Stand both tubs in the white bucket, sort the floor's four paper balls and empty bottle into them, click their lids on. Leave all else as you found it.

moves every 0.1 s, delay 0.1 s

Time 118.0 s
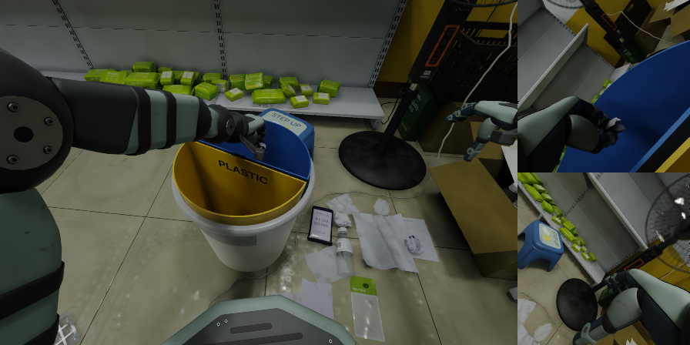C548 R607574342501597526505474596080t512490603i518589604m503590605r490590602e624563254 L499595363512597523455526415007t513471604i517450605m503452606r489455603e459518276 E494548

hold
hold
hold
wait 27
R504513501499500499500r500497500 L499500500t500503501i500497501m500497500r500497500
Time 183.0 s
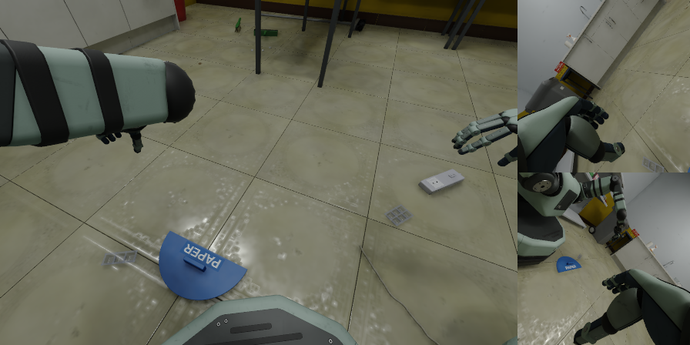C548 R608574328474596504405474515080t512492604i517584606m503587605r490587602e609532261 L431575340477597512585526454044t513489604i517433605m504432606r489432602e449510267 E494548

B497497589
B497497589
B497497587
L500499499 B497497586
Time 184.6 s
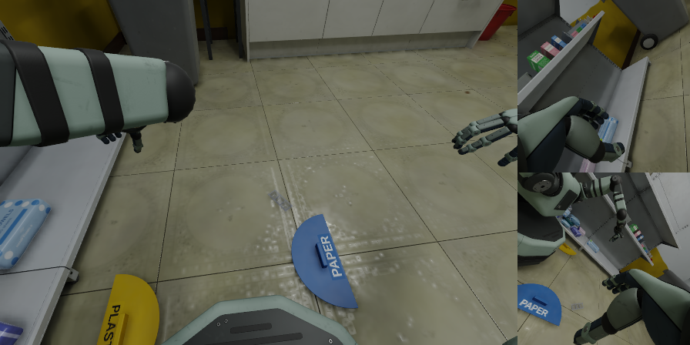C548 R608574328474596504405474515080t512492604i517584606m503587605r490587602e609532262 L431574340477597512585526454044t513489604i517433605m504432606r489432602e449509267 E494548

B498498561
B498498557
B498498554
B498498549
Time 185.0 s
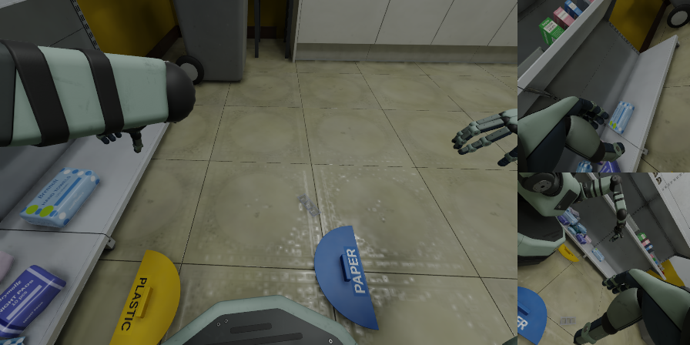C548 R608574328474596504405474515080t512492604i517584606m503587605r490587602e608532263 L431574340477597512585526454044t513489604i517433605m504432606r489432602e448509267 E494548

B498499546
B498499542
B498499537
B499499534
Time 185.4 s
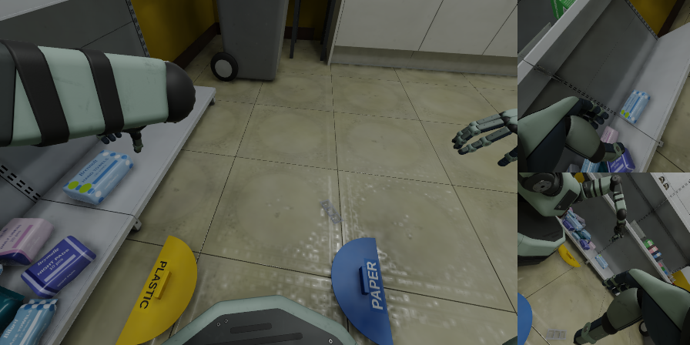C548 R608574328474596504405474515080t512492604i517584606m503587605r490587602e608532263 L431574340477597512585526454044t513489604i517433605m504432606r489432602e448509266 E494548

B499499530
B499499525
B499499521
B499499517
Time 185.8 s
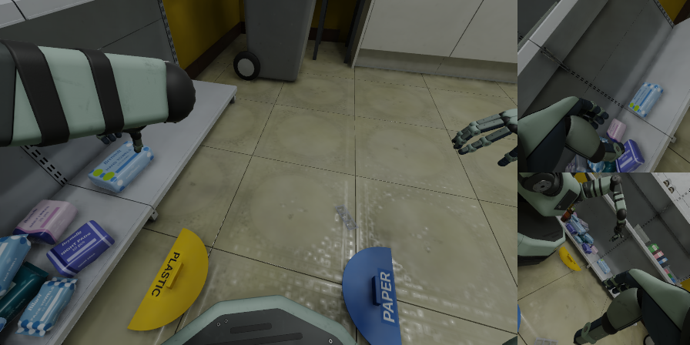C548 R608574328474596504405474515080t512492604i517584606m503587605r490587602e608532264 L431574341477597512585526454044t513489604i517433605m504432606r489432602e448510266 E494548

B500499512
B500500508
hold
hold
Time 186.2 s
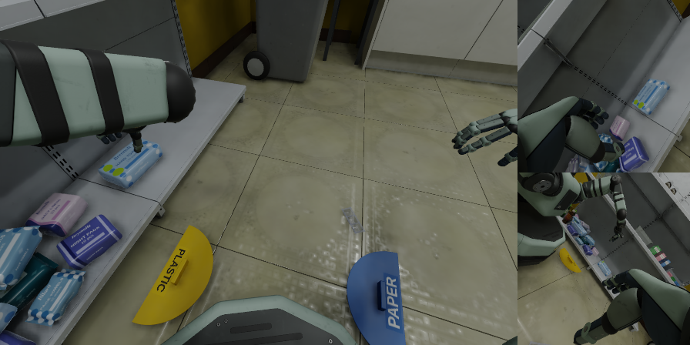C548 R608574328474596504405474515080t512492604i517584606m503587605r490587602e608532265 L431574340477597512585526454044t513489604i517433605m504432606r489432602e447509266 E494548

hold
R512501509500500499500t500503500i501503499m500499500r500499500
R522506517500500497500t500507500i501499499m500495500r500495500
R516522512499500496500t500510500i500496499m500492500r500492500
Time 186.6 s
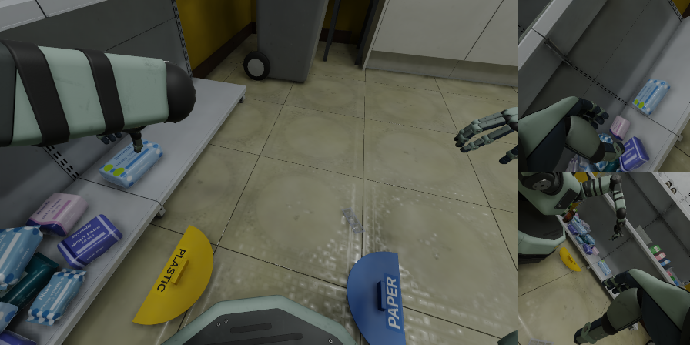C548 R612575330475597504404474515078t513494604i517583606m503586605r490587602e607533267 L431574341477597512585526454044t513489604i517433605m504432606r489432602e447510266 E494548

R504537503499500495500t500511500i500493499m500489500r500490500
R490544493500500495500t500511500m500489500r500489500
R481546486500500496500t500506500i500494499m500489500r500489500
R477545482500500496500t500506500m500495500r500495500
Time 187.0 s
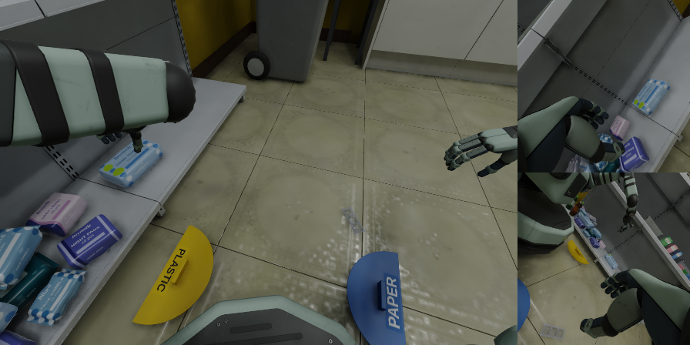C548 R612591331481598503403481515055t513507604i518576605m503574605r490574602e609537269 L431574340477597512585526454044t513489604i517433605m504432606r489432602e447509266 E494548

R476545482500500496500t500503500i500495500m500496500r500496500
R476544482500500497500i500495500e520527482
R476543483499501497500t500508500i500495500m500497500e523546488
R476544483499500497500t500501500i500498500m500499500e523561490
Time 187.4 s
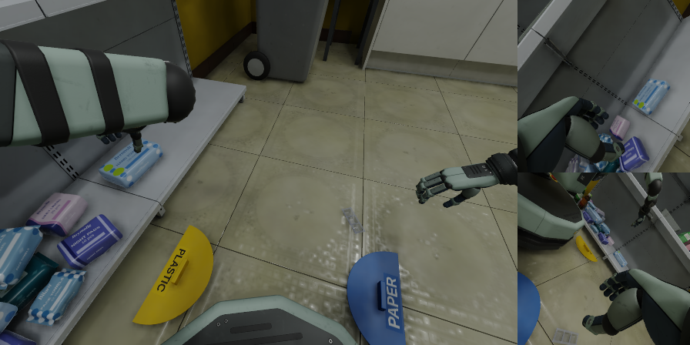C548 R602610323486599502402486515045t513511604i517569605m503568605r490569602e617544259 L431574341477597512585526454044t513489604i517433605m504432606r489432602e447510266 E494548

R476545482499499496500t500499500i500499500e518568491
R477544480499500496500
R479545478499500496500e505561486
R484545475499500497500e500550481
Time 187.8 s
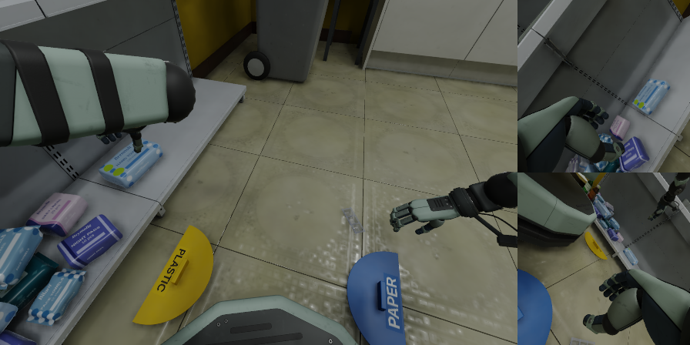C548 R592630316491600502401491515043t513511604i517568605m503568605r490569602e625572254 L431574341477597512585526454044t513489604i517433605m504432606r489432602e447510266 E494548

R492543469499500496500e499538476
R499540465499500496500e498529471
R504537464499500497500e498518468
R506538468500500497500e499507471
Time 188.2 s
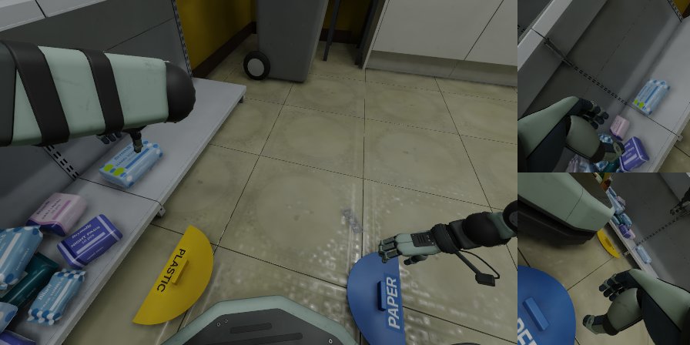C548 R590648302497600500401497515044t513511604i517568605m503568605r490569602e624590244 L431574341477597512585526454044t513489604i517433605m504432606r489432602e447509266 E494548

R506537476e501494481
R504536484500500498500e503487494
R502534492e503489505
R501528497
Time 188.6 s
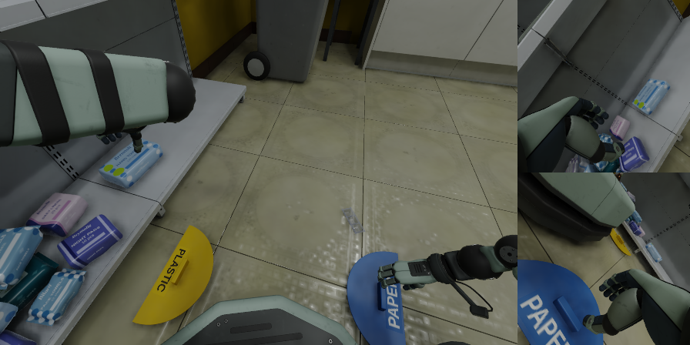C547 R592664293500600500401500515044t513511604i517568605m503568605r490569602e625589236 L431574341477597512585526454044t513489604i517433605m504432606r489432602e447510266 E494548

R501522499
R500512500
R500504500
hold
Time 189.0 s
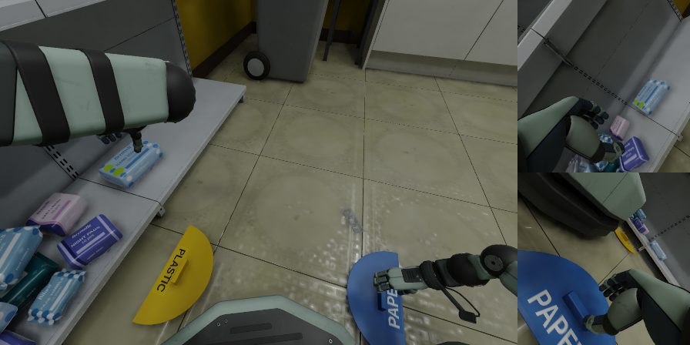C548 R592672293500600500401500515044t513511604i517568605m503568605r490569602e625587239 L431574341477597512585526454044t513489604i517433605m504432606r489432602e447510266 E494548

hold
R499510500t500503500i500497500m500497500r500497500
R499521501t500505500i500495500m500495500r500495500
R500522501500499500500m500495500
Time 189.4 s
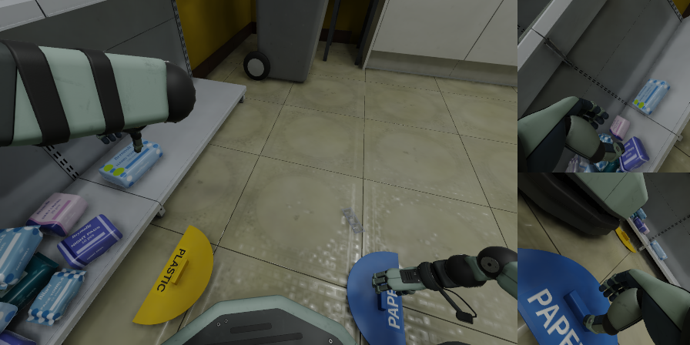C547 R592676293500600500401500515041t513512604i517566605m503566605r490567602e625587240 L431574341477597512585526454044t513489604i517433605m504432606r489432602e447510266 E494548

R501517501t500504500i500495500m500495500r500495500e499493519
R502515500t500504500i500495500m500495500r500495500e498502510
R501515500i500495500m500495500r500495500e497514501
R499514499500500499500t500504500i500495500m500495500r500495500
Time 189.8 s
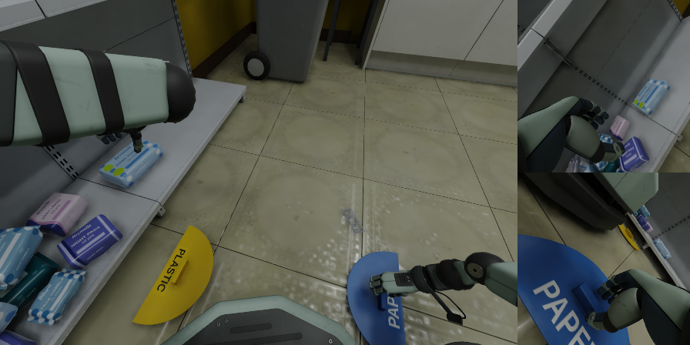C548 R592684294500600500401500514030t513517604i517560605m503560605r490561602e625585248 L431575341477597512585526454044t513489604i517433605m504432606r489432602e447510266 E494548

R499509499t500504500i500495500m500495500r500495500
Rt500504500i500495500m500495500r500495500
Rt500504500i500495500m500495500r500495500
Rt500504500i500495500m500495500r500495500
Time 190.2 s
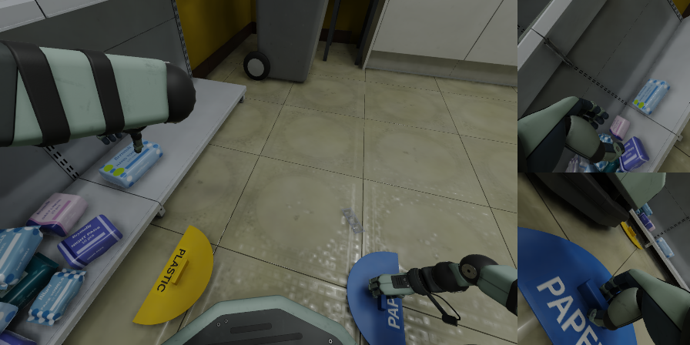C548 R592687294500600500401500514020t513522604i517554605m503554605r490555602e624590247 L431575341477597512585526454044t513489604i517433605m504432606r489432602e447510266 E494548

Rt500504500i500495500m500495500r500495500
Rt500504500i500495500m500495500r500495500
Rt500499500i501500500m500495500r500495500
R500499500t500503499i500498499m500499499r500494500
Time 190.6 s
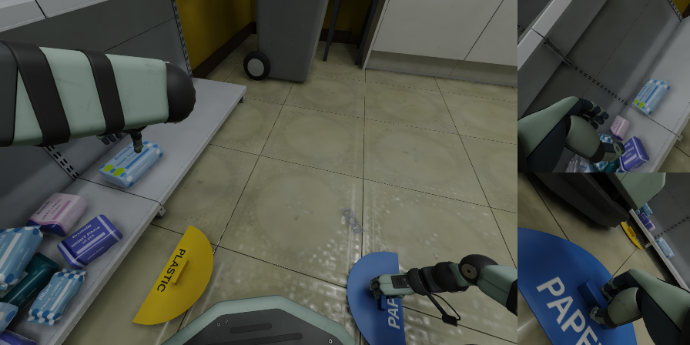C548 R592687294500600500401500514013t513524605i517550606m503548606r490549602e624590247 L431575341477597512585526454044t513489604i517433605m504432606r489432602e447510266 E494548

Rt500508498i500495498m500499499
Rt501513497i499493498m500499499
Rt501514496i500493498m500497499r500498499
Rt501514496i500493498r500497499
Rm500496498
Rt500513496i499492497
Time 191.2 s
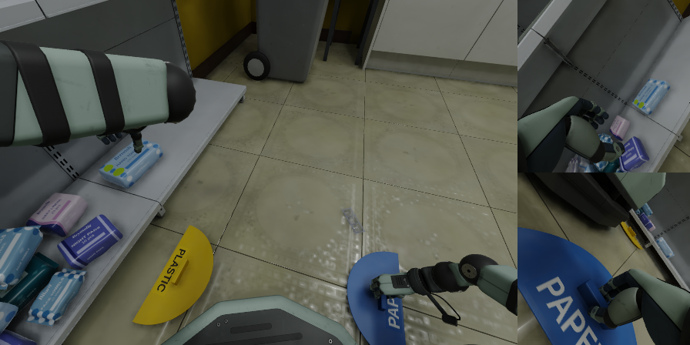C548 R592687294500600500401500514011t513525604i518549605m503548605r489545603e624590247 L431575341477597512585526454044t513489604i517433605m504432606r489432602e447510266 E494548

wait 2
R501491500 L500510496500500499500e502501499
R504484501501501499500 L501520492499500498500e504501499
R501479501501500500500 L501525490499500498500e501501502
R495474501 L501528489499500498500
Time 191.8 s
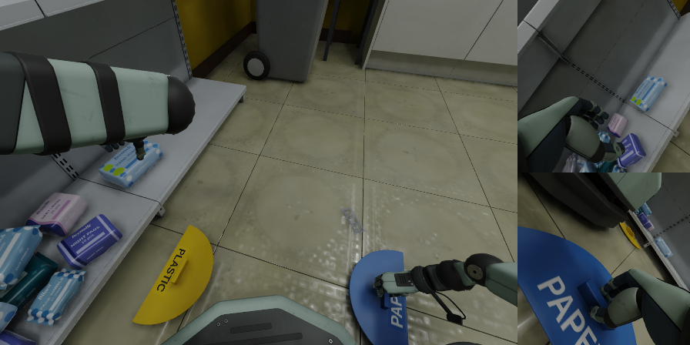C547 R593683294501600501401501515011t513525604i517550605m503547605r489545603e625583249 L431580339479597511585524454044t513489604i517433605m504432606r489432602e448509266 E494548

R497468502500500501500 L501532488499500497500
R498466504500501500500 L502534487499500497500
R494462509500503500500e487457516 L502540485498500496500
R488457516500505500500e481454520 L502547483498500496500
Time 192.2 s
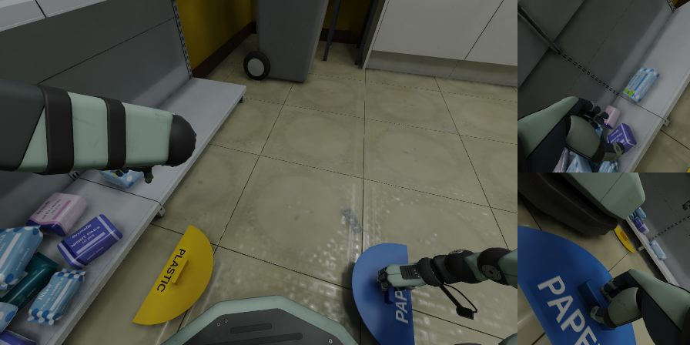C548 R591670295500600500401500516011t513525604i517550605m503547605r489545603e622562260 L432594334482598510586520453044t513489604i517433605m504432606r489432602e446511269 E494548

R483454521500506500500m501497499r500497498e479456516 L502551482498500496500
R480455524501506500500e478461512 L503551482498500496500
R480456525501506500500e477463510 L503551481497499495500
R480456525500507500500e476466507 L503551481497499495500
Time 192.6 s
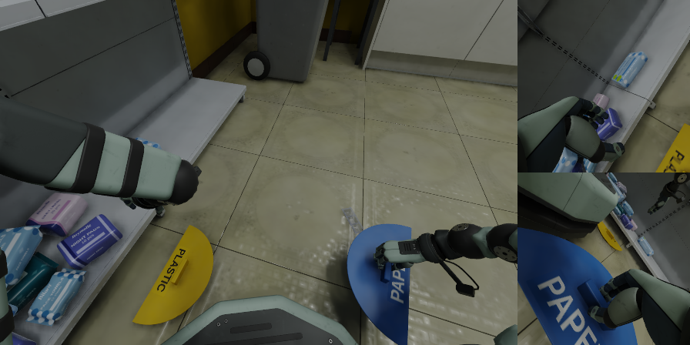C548 R584651304500600500403500524011t513525604i517550605m504547605r489544602e614543267 L434616326488599506587513453044t513489604i517433605m504432606r489432602e444518277 E494548

R479456525500507501500e473467506 L503552481498500495500
R479455526500507501500e474470502 L503552481498500496500
R480456525500507500500e473471501 L503551482498500496500
R480457524501506500500e476475498 L502550483498500496500
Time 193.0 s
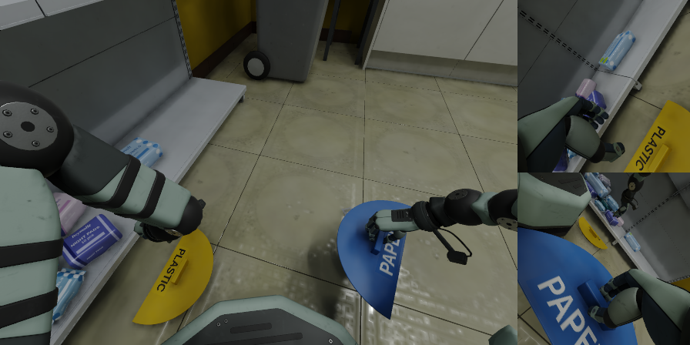C548 R575633315500600500406500534011t513525604i517550605m504547605r489544602e602528269 L435639318495600502588506453044t513489604i517433605m504432606r489432602e444530289 E494548

R479456525501506500500 L502550485499500496500
R479456525500507500500 L502546489499500497500
R479455525500507500500 L501541494
R480456525500507500500t499513496i500493498r501498499 L500536497
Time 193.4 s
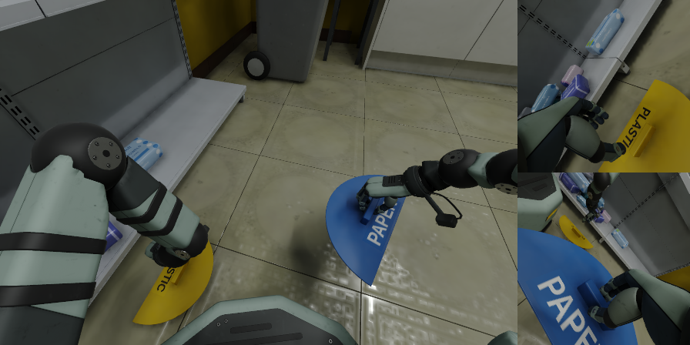C548 R566614326500600500410500543011t513525604i517550605m504547605r489544602e593519267 L436660312500600500588500453044t513489604i517433605m504432606r489432602e446547298 E494548

R480456525500507501500 L500530498
R479456524501507501500 L500524499
R479456524501507500500 L500513500
R479456524500506500500 L500505500
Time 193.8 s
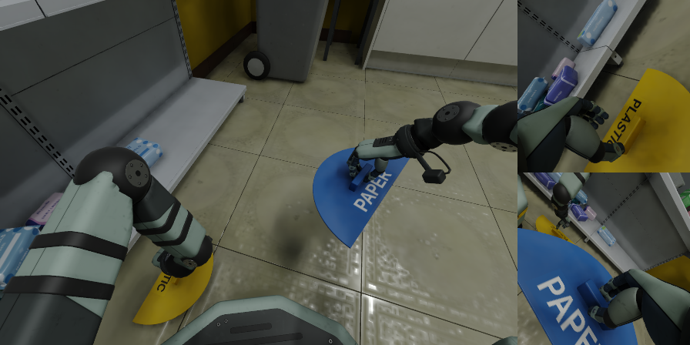C548 R558596336500600500415500552011t513525604i517550606m504548605r490545602e587513264 L436672312500600500588500453044t513489604i517433605m504432606r489432602e448560302 E494548

R481459523500506500500 L500500500
R482462521500506500500
R484466518501505500500
R487471515501504500500
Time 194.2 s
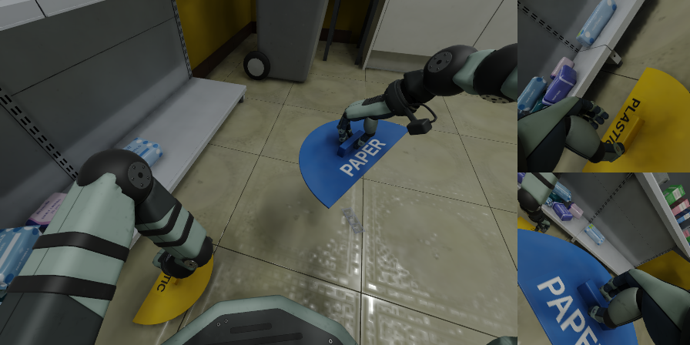C548 R550579346500600500420500559011t513525604i517550606m504548605r490545602e581510265 L437672312500600500588500453044t513489604i517433605m504432606r489432602e449562302 E494548

R489476513500504500500
R491481510500503500500
R494488506
hold
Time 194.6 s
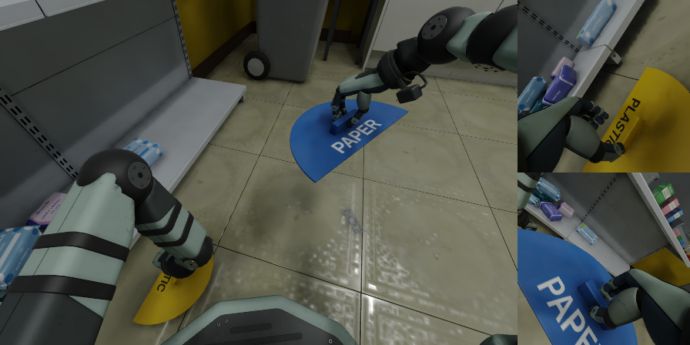C548 R546570351500600500423500563011t513525604i517550606m504548605r490545602e577510267 L437672312500600500588500453044t513489604i517433605m504432606r489432602e449562302 E494548

hold
hold
hold
L502511501t500499500i500501500m500502499r500501500
L503522503t500495500i500505500m500506499r500505500
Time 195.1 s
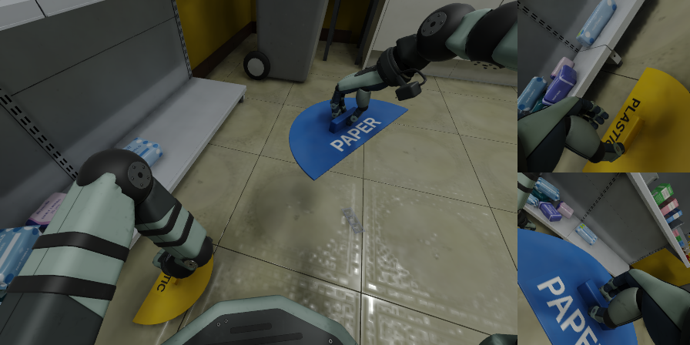C548 R545570352500600500422500563011t513525604i517550606m504548605r490545602e577510267 L437673312500600500588500453044t513489604i517433605m504432606r489432602e449562302 E494548

L502526502m500505500
L501523501t500496500i500505500m500504500r500505500
L501521500t500496500i500505500m500504500r500505500
Rt498513496i500492497 L500517500i500505500m500505500r500505500
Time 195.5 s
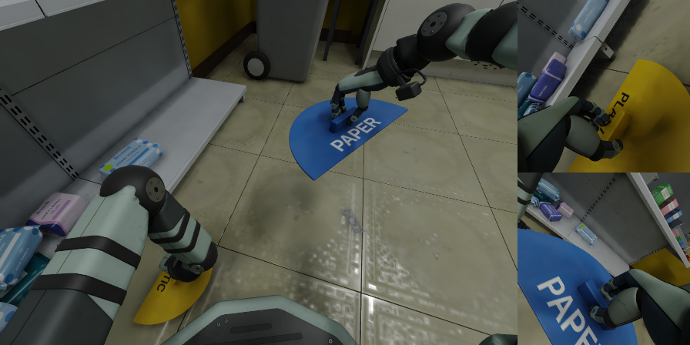C548 R545570352500600500422500563011t513525604i517550606m504548605r490545602e577510267 L438683313500600500588500453034t513484604i517438605m504438605r489438602e450571303 E494548

L499509500t500496500i500505500m500505500r500505500
L500503500t500496500i500505500m500505500r500505500
L500500500500500499500t500496500i500506500m500505500r500505500
Lt500496500i501500500m500505500r500505500
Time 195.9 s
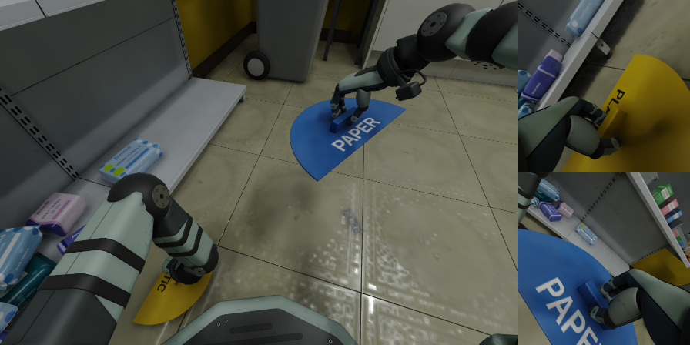C548 R545570352500600500422500563011t513524604i518549605m504548605r490545602e577510267 L437687313500600500588500452023t513480604i517444606m504444605r489444602e451576303 E494548

Lt500496500i500498500m500505500r500505500
Lt500496500m500505500r500505500
Lt500496500m500505500r500505500
Lt500496500m500505500r500505500
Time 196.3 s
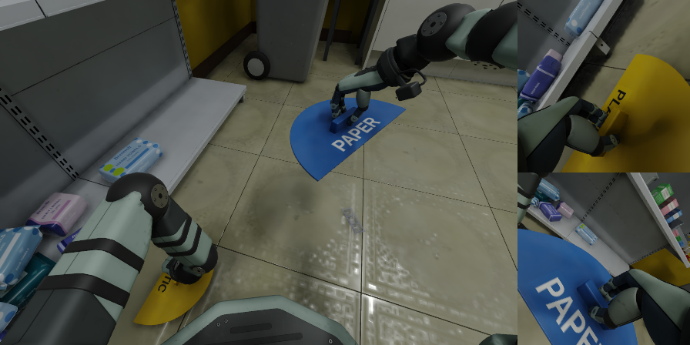C548 R545570352500600500422500563011t513524604i518549605m504548605r490545602e577510267 L437687313500600500588499452017t513476604i518443606m504449605r489450602e450575303 E494548

Lt499500500i500502500m500501500r500502500
Lt500495499i500504499m500501499
Lt500490497i500506498m500502498
Lt501488496i500506498m500503498
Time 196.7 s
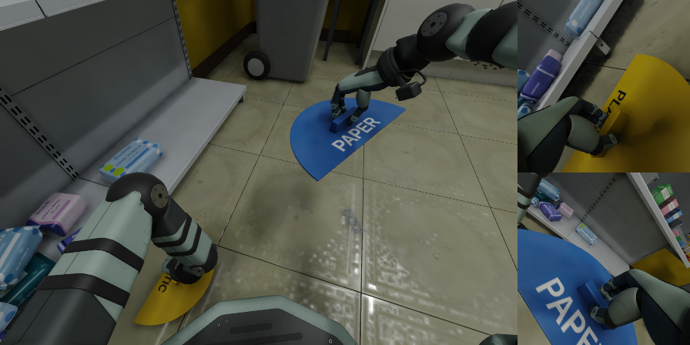C548 R545570352500600500422500563011t513524604i518549605m504548605r490545602e577510267 L437687313501600500588499452014t513475605i517446605m504450606r489453603e450575303 E494548

Lm500504498r501502499
Li500505499m500506498r501503499
hold
Lm500505498
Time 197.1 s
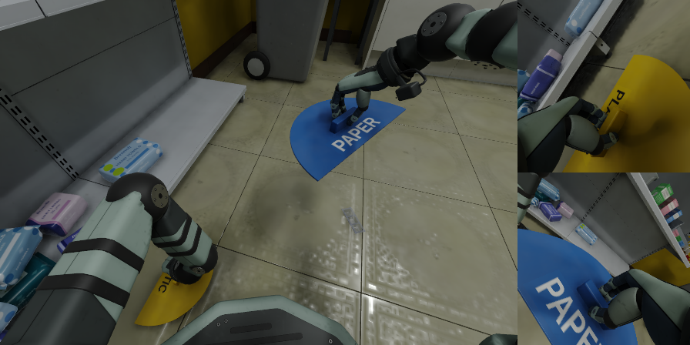C548 R545570352500600500422500563011t513524604i518549605m504548605r490545602e577510267 L437687313500600500588499452012t514473604i518448605m503450605r490453602e450575303 E494548

Lt500489497r500502499
hold
R495496502500503500500 L500493499
R485493508500508500500 L500482499
R476489512501512501500 L501468501
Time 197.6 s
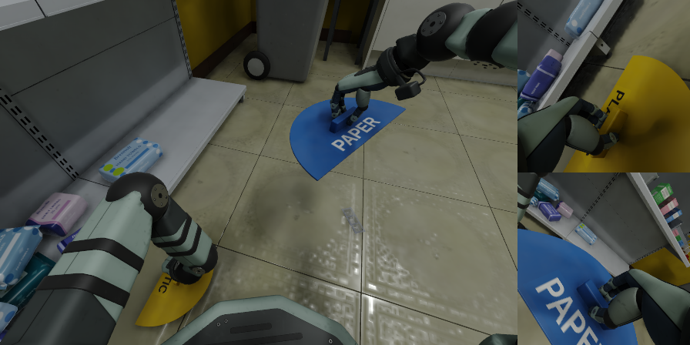C548 R545570352500600500424500564011t513524604i518549605m504548605r490545602e576510267 L437686312500600500588499452011t514474604i518448605m503451605r490454602e450575303 E494548

R471488516501515501500 L503456502500502500500
R469487517501516501500 L508451504501506501500
R467486517500517501500 L514451507500511501500e500455490
R466486517500518501500 L521451509500515500500
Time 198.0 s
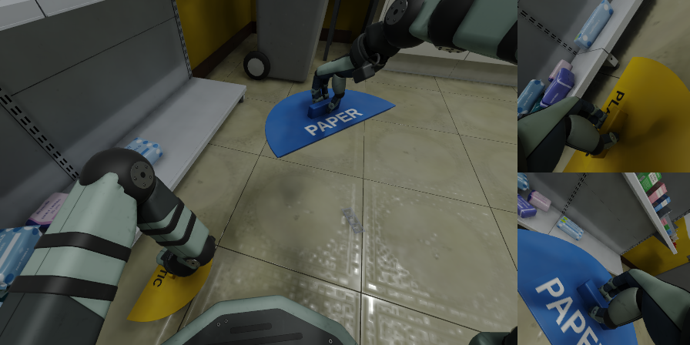C548 R533565359499600500438499579011t513524604i518549605m504548605r490545602e567508270 L439669313500600500586500449011t514474604i518448605m503451605r490454602e450559301 E494548

R466486517501517501500t500513496i499493498 L523452511500518499500
R468486517501517500500 L525454511500519500500
R468486517501517500500 L525455511500519500500
R469487516501515501500 L525455512500519500500
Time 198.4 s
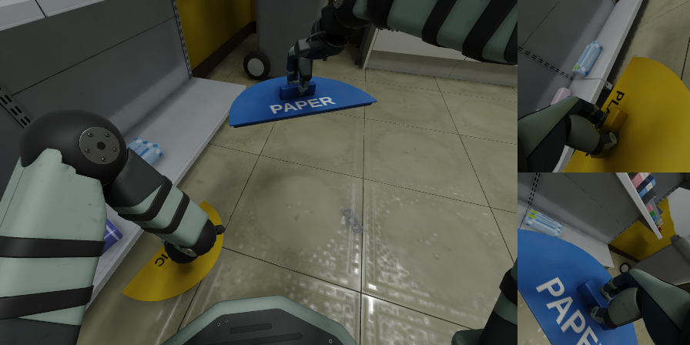C548 R519560367498600501461499592011t513524604i517550606m504548605r490545602e553508274 L449649318500600500571500429011t514474604i518448605m503451605r490454602e451539294 E494548

R471488515501514501500 L525454512500519500500t499489497r500501500
R475489513501513501500 L525454511500519499500
R478491511500511501500 L525455512500519499500
R482492509500510500500 L525454512500519500500
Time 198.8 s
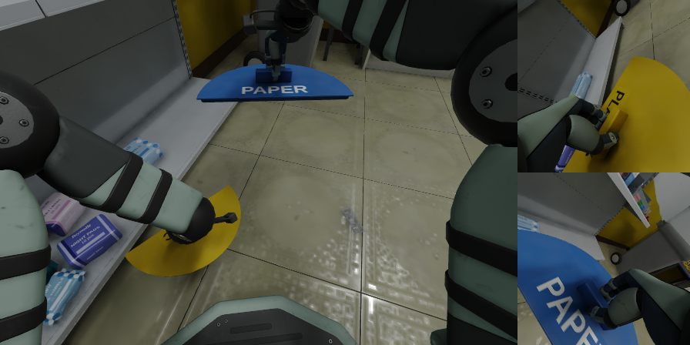C548 R507555373497600502482498598011t513525604i517550606m504548605r490545602e540513279 L460630323500600500548500412011t514474604i518448605m503451605r490453602e447523283 E494548

R485493507501508500500 L525455512500519500500e482481476
R489494505501505500500 L526453512500519500500e481485478
R496497502 L525454511500519500500e485488480
L525454511500519500500
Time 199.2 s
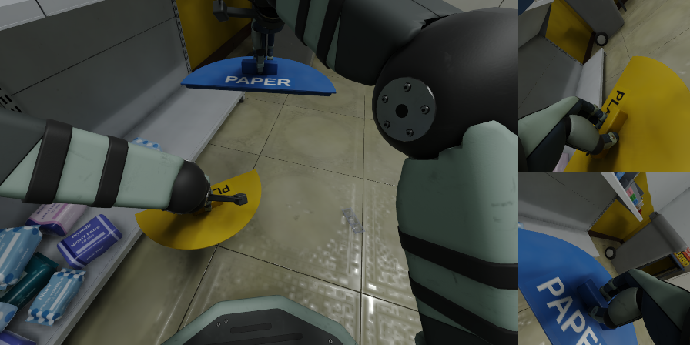C548 R501552377497600502494498600011t513525604i517550606m504548605r490545602e531518283 L471610328500600500521500402011t514473604i518448605m503451605r490453602e440514272 E494548

L525454512500519499500
L524456511500518499500
L523458510500517500500
L521462509500516500500t498489497
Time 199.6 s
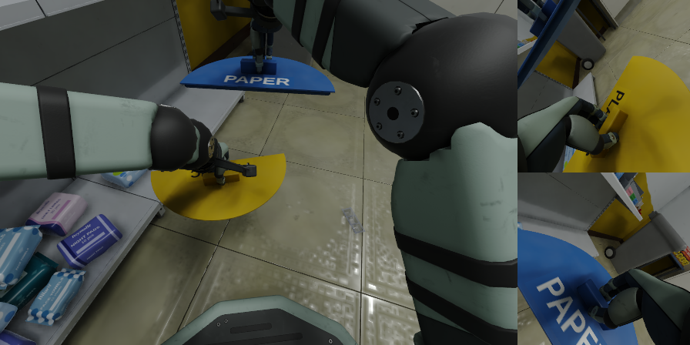C548 R500552377497600502494498600011t513525604i517550606m504548605r490545602e531518283 L481591333501600500494500400011t514473604i518448605m503451605r490453602e436510264 E494548

L518467508500514500500
L514473507500511500500
L513477506500509500500
L509484504500507499500
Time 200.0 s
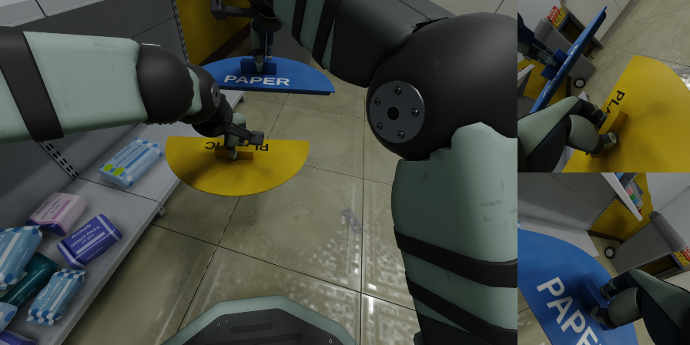C548 R500552377497600502494498600011t513525604i517550606m504548605r490545602e531518283 L489577336500600500473500404012t513474604i518448605m503451605r489453602e437509262 E494548

L504492501
hold
hold
hold
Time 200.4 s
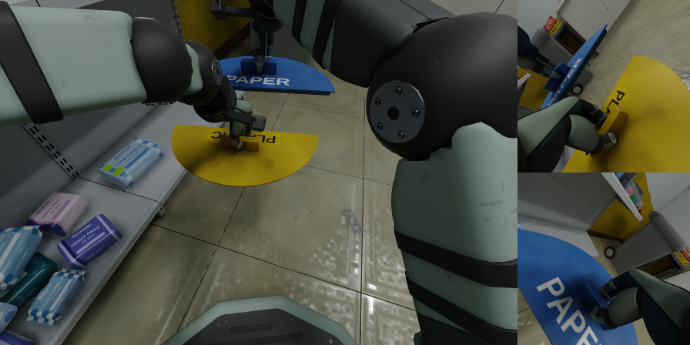C548 R500552377497600502494498600011t513525604i517550606m504548605r490545602e531518283 L491573337501600500467500405012t513474604i518448605m503451605r489453602e437509262 E494548

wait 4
B498499503
R500499498 B493494511
B486487522
L501498498501500501500 B479481534
